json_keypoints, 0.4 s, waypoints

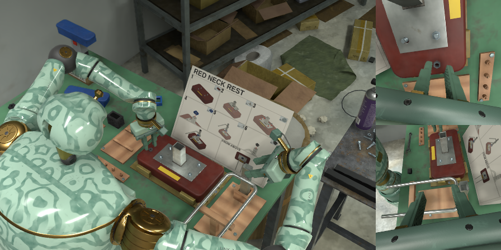R 470 -295 261, -7 74 -67, 100 9 -1, 47. L 464 123 87, 0 -1 -100, -93 37 -1, 23. Base. Camera -290 -664 1298, 54 44 -72, 61 -79 -2
{"right": {"points": [478.2, -383.7, 342.0, 436.7, -298.3, 261.4, 503.0, -292.4, 261.1]}, "left": {"points": [463.9, 123.4, 207.2, 444.2, 130.7, 87.1, 484.6, 114.6, 87.4]}, "base": [0.0, 0.0, 0.000]}

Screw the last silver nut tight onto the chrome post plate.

{"right": {"points": [478.3, -383.8, 342.0, 436.8, -298.5, 261.4, 503.0, -292.5, 261.0]}, "left": {"points": [467.0, 125.6, 198.6, 447.5, 128.4, 78.5, 487.4, 121.5, 78.7]}}
